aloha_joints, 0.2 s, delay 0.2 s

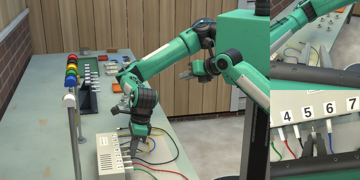R joints 60 32 -63 92 51 -101 92, 658 -201 42, 17 -16 -97, -67 -74 1, 9. L joints 59 17 -59 123 -103 61 -26, 395 -151 261, -10 -88 -47, -90 29 -33, 22. Torso joints 597. Camera 1476 521 700, -71 -61 -36, -64 77 -3
[1.035, 0.290, -1.024, 2.138, -1.790, 1.057, -0.453, 0.20, 1.054, 0.551, -1.104, 1.601, 0.891, -1.762, 1.599, 0.08, 0.597]

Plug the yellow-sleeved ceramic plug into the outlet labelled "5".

[1.035, 0.290, -1.024, 2.138, -1.790, 1.057, -0.453, 0.20, 1.056, 0.550, -1.097, 1.589, 0.904, -1.760, 1.587, 0.00, 0.597]
